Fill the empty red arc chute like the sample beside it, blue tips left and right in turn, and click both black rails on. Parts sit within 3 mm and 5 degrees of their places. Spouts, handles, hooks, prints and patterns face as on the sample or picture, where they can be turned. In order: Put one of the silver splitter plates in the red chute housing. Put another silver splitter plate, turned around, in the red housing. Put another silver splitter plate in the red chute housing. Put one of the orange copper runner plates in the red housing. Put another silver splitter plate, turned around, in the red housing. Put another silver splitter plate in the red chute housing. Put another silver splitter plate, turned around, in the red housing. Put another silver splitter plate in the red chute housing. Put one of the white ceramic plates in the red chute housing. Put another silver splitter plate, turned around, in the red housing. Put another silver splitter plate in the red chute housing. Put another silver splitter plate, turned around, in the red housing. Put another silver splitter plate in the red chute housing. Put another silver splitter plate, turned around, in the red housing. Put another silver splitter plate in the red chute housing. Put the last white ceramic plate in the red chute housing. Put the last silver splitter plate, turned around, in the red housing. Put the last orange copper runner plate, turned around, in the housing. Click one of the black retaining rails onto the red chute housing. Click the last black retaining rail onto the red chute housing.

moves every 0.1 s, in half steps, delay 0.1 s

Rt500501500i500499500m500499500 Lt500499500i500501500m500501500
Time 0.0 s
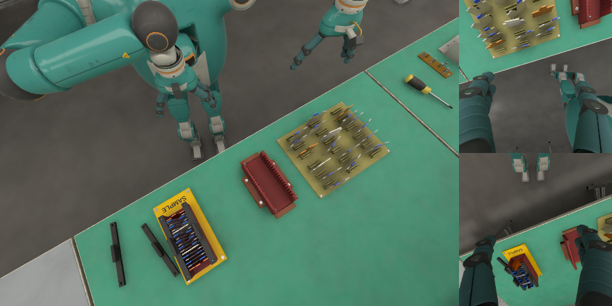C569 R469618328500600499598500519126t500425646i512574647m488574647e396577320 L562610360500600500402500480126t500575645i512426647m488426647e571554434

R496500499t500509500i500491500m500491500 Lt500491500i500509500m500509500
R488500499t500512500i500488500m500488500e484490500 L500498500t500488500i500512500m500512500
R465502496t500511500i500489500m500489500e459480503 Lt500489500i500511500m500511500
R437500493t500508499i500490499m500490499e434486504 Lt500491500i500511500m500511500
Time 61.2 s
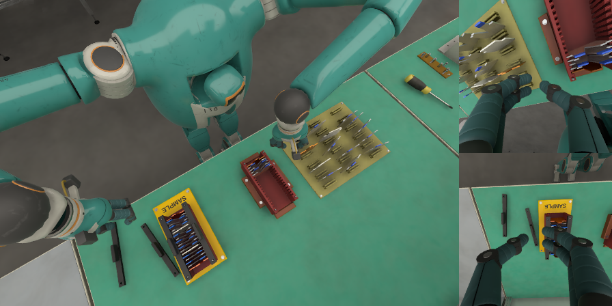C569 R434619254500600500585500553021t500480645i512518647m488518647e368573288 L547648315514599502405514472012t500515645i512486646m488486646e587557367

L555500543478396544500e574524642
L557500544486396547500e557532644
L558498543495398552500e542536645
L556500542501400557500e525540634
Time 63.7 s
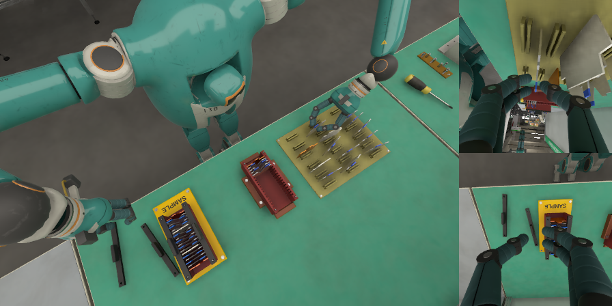C569 R434619254500600500585500553021t500480645i512518647m488518647e369573288 L575663338446577465560505420012t500515645i512486646m488486646e602577421

hold
Lt500497500i500503500m500504500
Lt500496500i500504500
Lm500505500
Lt500496500i500504500m500505500
Lt500496500i500504500m500505500
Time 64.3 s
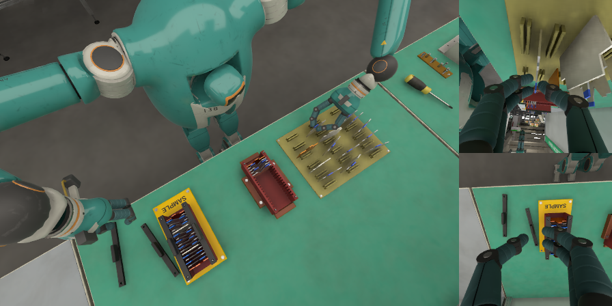C569 R434619254500600500585500552021t500480645i512518647m488518647e369573288 L575663338446577465560505420005t500512645i512489646m488490646e602577421

Lt500496500i500504500m500505500
Lt500501500i500504500m500501500
Lt500496498i500502499m500504498
Lt500487494i500509496m500510495
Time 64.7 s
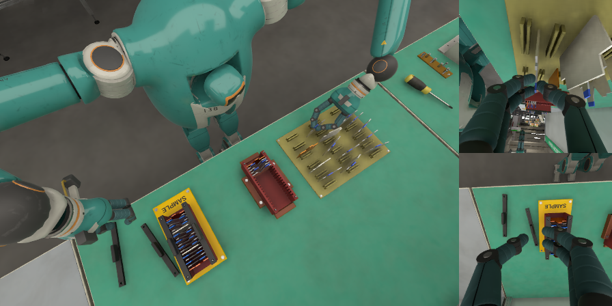C569 R434619254500600500585500552021t500480645i512518647m488518647e369573288 L575663338446577465560505420001t500510646i512493647m488493647e602577421

Lt500478488i500515492m500516491
Lt500476486i500517491m500518490
Lm500519491
L500498500t500478487i500517491
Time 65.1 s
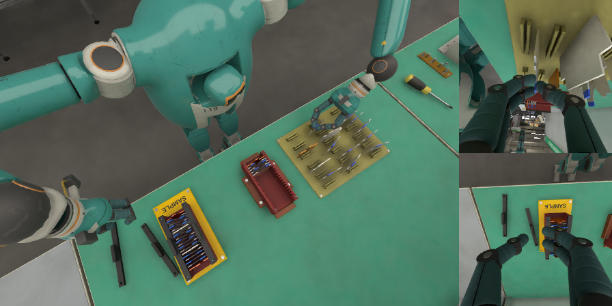C569 R434619254500600500585500553021t500480645i512518647m488518647e369573288 L575663338446577465560505420000t500508644i512494646m488494646e602577421

L500488500
L500472500
L497442498
L489416491500502500500e488474519
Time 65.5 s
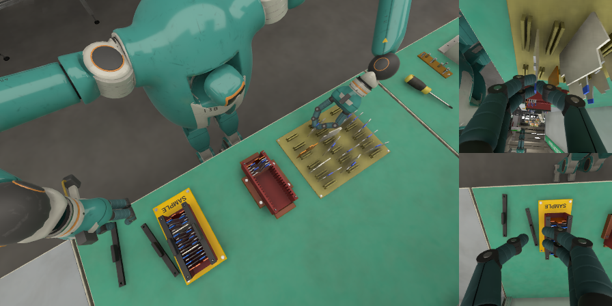C569 R434619254500600500585500553021t500480645i512518647m488518647e369573288 L575658338446577465560505420000t500508644i512494646m488494646e601575424

L464414472501504498500e496470492
L440430447503504500500
L417466427506506499500
L406480413501508498500
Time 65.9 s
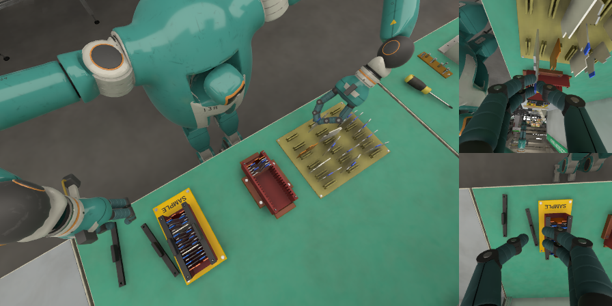C569 R434620255500600500585500553021t500480645i512518647m488518647e369573288 L565642329446578467558506419000t500508644i512494646m488494646e601570415

L400496411503508500500e496474372
L397500411503508500500
L398500410504506498500
L401500412501506498500
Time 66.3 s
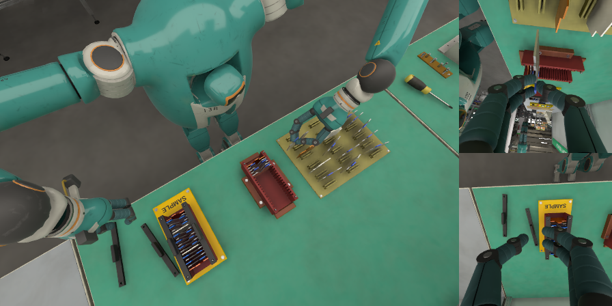C569 R434619254500600500585500552021t500480645i512518647m488518647e369573288 L543641309445579473553507415000t500508644i512494646m488495646e598565386

L411500420501506498500
L425500434503506500500
L452500457
L478500480
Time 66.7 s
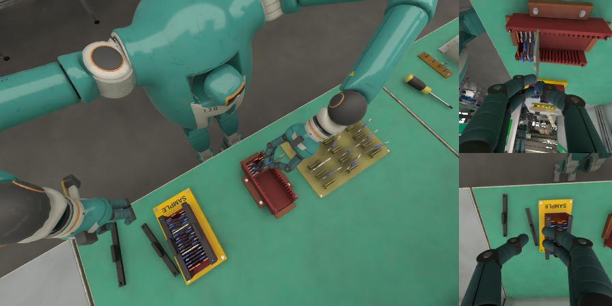C569 R434619254500600500585500553021t500480645i512518647m488518647e369573288 L525641293445580477549509413000t500508644i512494646m488495646e590564366

L495498493
hold
hold
hold
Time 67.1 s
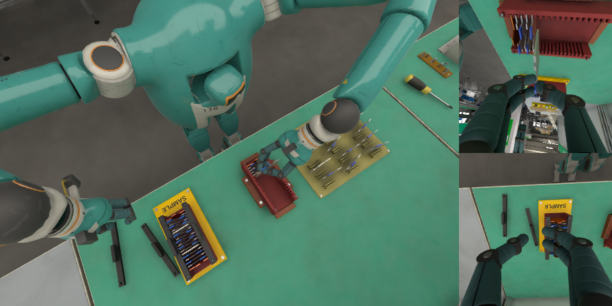C569 R434619254500600500585500553021t500480645i512518647m488518647e369573288 L524641291444580477549509413000t500508644i512494646m488495646e589564365

hold
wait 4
L499506502497506500500
L499514502494510501500
L500522500
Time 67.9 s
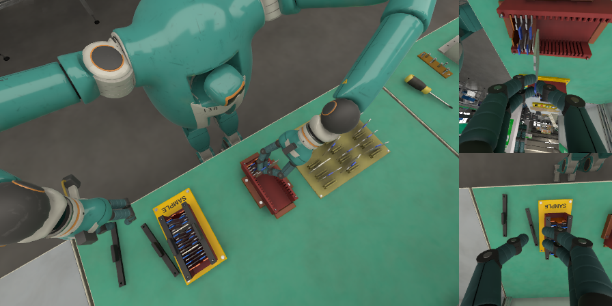C569 R434619254500600500585500552021t500480645i512518647m488518647e368573288 L524642291444579477546507412000t500508644i512494646m488495646e590566365

L498526499497502500500e499510492
L500528500e499508492
L499524502
L499518502
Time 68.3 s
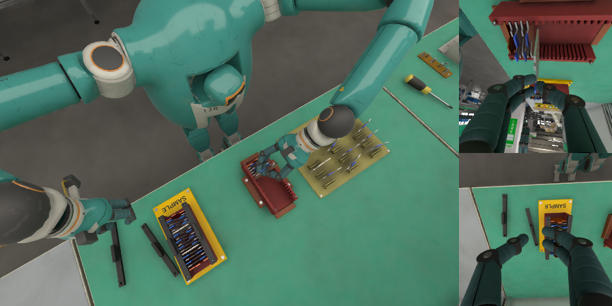C569 R434619254500600500585500552021t500480645i512518647m488518647e369573288 L524648291443579477545506411000t500508644i512494646m488495646e590569363

L498510499
L501510498
L503510500499500502500
L503514502499500504500
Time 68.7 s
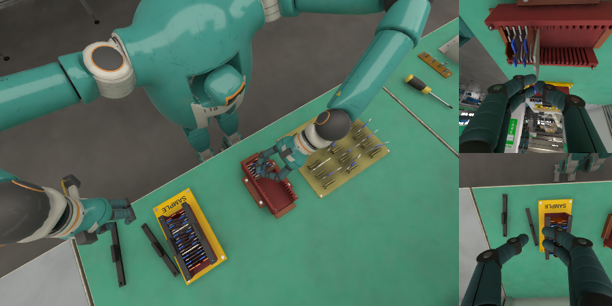C569 R434619254500600500585500553021t500480645i512518647m488518647e368573288 L523650291443579477545506411000t500508644i512494646m488494646e591570362

L503516502498500506500
L502520501
L502524501499500502500
L500522500t500479488m500519490
